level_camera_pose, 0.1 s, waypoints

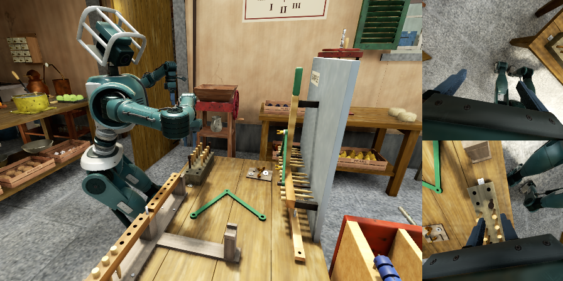R -102 396 957, 0 100 0, -97 0 26, 34. L -246 277 1380, 0 100 0, 23 0 -97, 110. Base. Camera 571, 0 37 93, 100 1 0
R475599489500600500403500526034 L439569595500600500523500403110 B500500500

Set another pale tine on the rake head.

R476607494500600500403500526034
